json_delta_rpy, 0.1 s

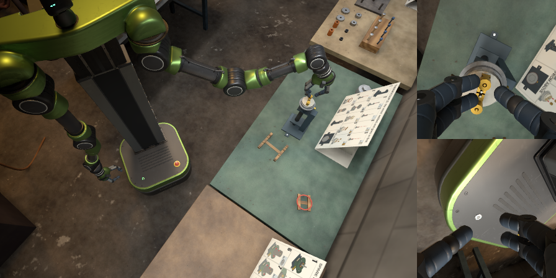R 100 -253 403, -4 54 -84, -72 57 40, 29, tips 0 -24 145, 12 23 147, -12 23 146. L 377 852 1040, 0 0 -100, 64 77 0, 15, tips 0 17 146, 12 -15 147, -12 -16 146. Base. Camera 788 142 2042, -37 15 -92, 41 91 -2

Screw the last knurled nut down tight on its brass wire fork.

{"left": {"position": {"x": 0.0, "y": 0.3, "z": -4.1}, "grip": 0.13}}
